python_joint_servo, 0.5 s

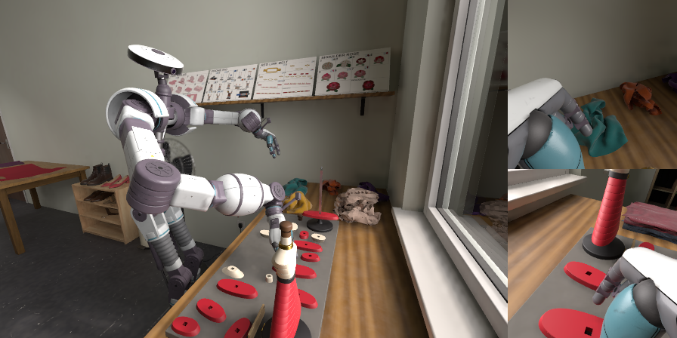R joints 67 52 -84 101 -148 100 -17, 655 -396 859, 38 -8 -92, -21 -98 0, 45, tips 21 13 153, 22 102 154, 9 55 93. L joints 91 55 -87 133 47 -115 154, 572 244 1123, 38 -9 -92, -24 -97 0, 43, tips 22 -14 153, 22 -101 155, 9 -54 93. Torso joints 554. Base. Camera 639 -1113 1378, -14 96 -25, 99 14 -4
right.servo_j([1.166, 0.910, -1.469, 1.760, -2.588, 1.750, -0.304])
right.gripper.move(0.045)
right.move_thumb(0.021, 0.013, 0.153)
right.move_index(0.022, 0.102, 0.154)
right.move_middle(0.009, 0.055, 0.093)
left.servo_j([1.582, 0.956, -1.510, 2.327, 0.813, -2.002, 2.679])
left.gripper.move(0.043)
left.move_thumb(0.022, -0.014, 0.153)
left.move_index(0.022, -0.101, 0.155)
left.move_middle(0.009, -0.054, 0.093)
torso.move(0.554)
base.move(0.000, 0.000, 0.000)

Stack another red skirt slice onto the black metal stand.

right.servo_j([1.146, 0.896, -1.477, 1.726, -2.604, 1.720, -0.298])
right.move_thumb(0.021, 0.014, 0.153)
left.move_middle(0.009, -0.055, 0.092)
